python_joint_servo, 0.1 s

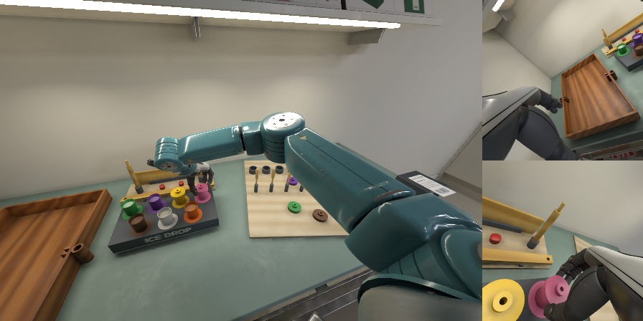R joints 107 23 -105 80 -112 97 -58, 610 -212 98, -1 2 -100, 41 -91 -2, 42, tips 15 17 124, 24 74 125, 5 73 125. L joints 37 87 20 126 92 -99 35, 387 391 315, 0 0 -100, -100 0 0, 96, tips 15 12 123, 21 -106 124, 4 -106 125. Torso joints 229. Base. Head -38 33. Camera 170 -54 503, 66 -52 -54, -62 -79 0
right.servo_j([1.872, 0.409, -1.840, 1.396, -1.961, 1.699, -1.014])
right.gripper.move(0.042)
right.move_thumb(0.015, 0.017, 0.124)
right.move_index(0.024, 0.074, 0.125)
right.move_middle(0.005, 0.073, 0.125)
left.servo_j([0.637, 1.514, 0.350, 2.202, 1.612, -1.721, 0.618])
left.gripper.move(0.096)
left.move_thumb(0.015, 0.012, 0.123)
left.move_index(0.021, -0.106, 0.124)
left.move_middle(0.004, -0.106, 0.125)
torso.move(0.229)
base.move(0.000, 0.000, 0.000)
head.move(-0.664, 0.575)

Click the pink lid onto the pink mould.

right.servo_j([1.875, 0.409, -1.838, 1.399, -1.953, 1.705, -1.018])
right.gripper.move(0.029)
right.move_thumb(0.015, 0.016, 0.124)
right.move_index(0.024, 0.075, 0.125)
right.move_middle(0.005, 0.074, 0.125)
left.servo_j([0.638, 1.518, 0.349, 2.200, 1.615, -1.719, 0.618])
